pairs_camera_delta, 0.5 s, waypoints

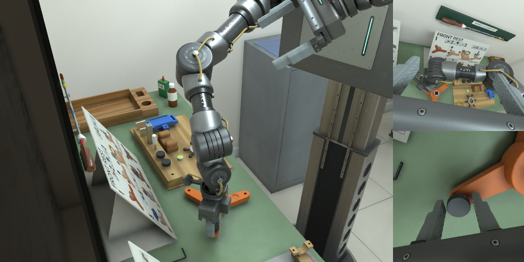R 48 269 1028, 3 83 55, 36 -52 77, 41. L 146 -173 702, -81 42 40, -13 -80 58, 110. Base. Camera 843, -2 -83 -56

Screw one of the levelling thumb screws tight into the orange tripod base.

R: position x=+0 y=+0 z=+0 rotation rx=-1.3 ry=-54.4 rz=-36.7 | L: position x=+0 y=+0 z=+0 | base forward=-1 left=+0 turn_left=+0.0
